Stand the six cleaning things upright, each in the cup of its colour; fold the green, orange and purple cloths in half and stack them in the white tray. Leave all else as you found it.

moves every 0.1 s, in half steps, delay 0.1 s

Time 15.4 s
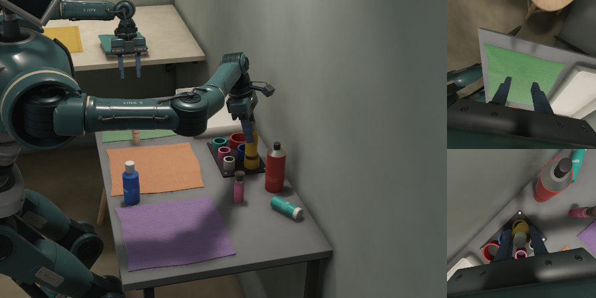C530 R526713628524597493473500404033e486661560 L430709722507597475597500526042e352657729

hold
hold
R500500500
R500504503
R497508506
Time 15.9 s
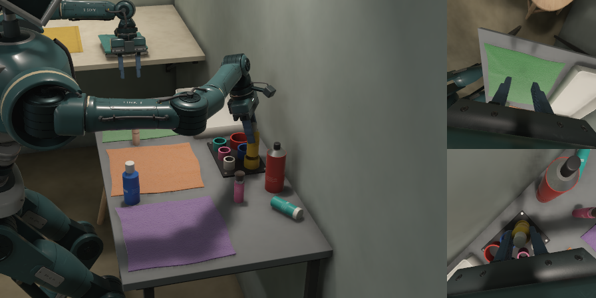C530 R527714629525597493473500404033e486661562 L430709722507597475597500526042e352657729

R497510506
R497510503
R500512500
R500512500
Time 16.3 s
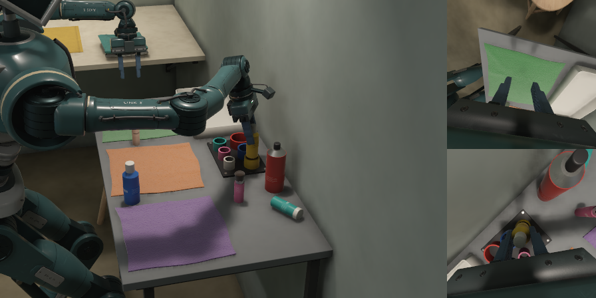C530 R526716630525597493473500404033e485662563 L430709722507597475597500526042e352657729

R500512500
R500510500
R500512500
R500512500
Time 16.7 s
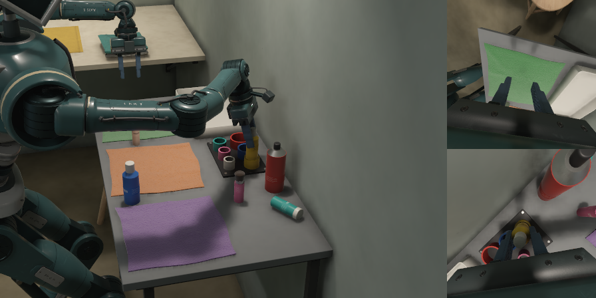C530 R526718630525597493473500404033e485663563 L430709722507597475597500526042e352657729

R500512500
R500512500
R500512500
R500512500
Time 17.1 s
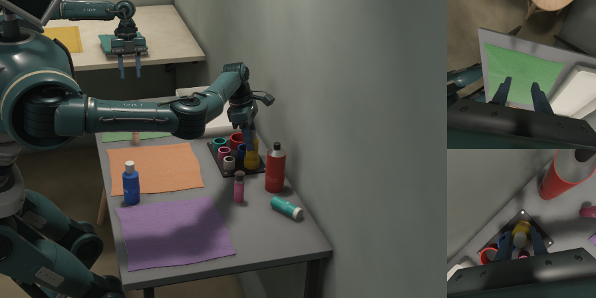C530 R526721630525597493473500404033e485664563 L430709722507597475597500526042e352657729

R500510500
R500510500
R500510500
hold
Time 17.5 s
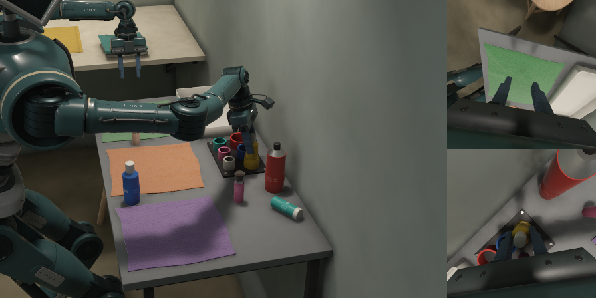C530 R526723630525597493473500404033e485666563 L430709722507597475597500526042e352657729

R500500500
hold
hold
hold
